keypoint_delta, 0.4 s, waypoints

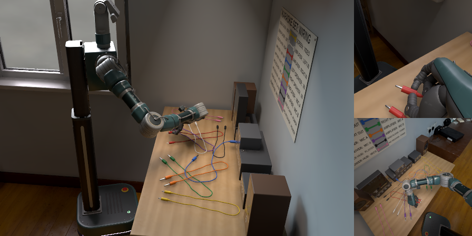R -6 945 1625, -43 87 -24, -48 1 88, 0, tips 17 36 106, 18 56 108, 6 44 63, -9 41 57, -21 41 51. Base. Camera 1767, 1 46 89, 100 -2 0

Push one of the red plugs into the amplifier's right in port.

R530467458475500550492500555t502512493i503487491m500501500r499502499l500500500 B500500500
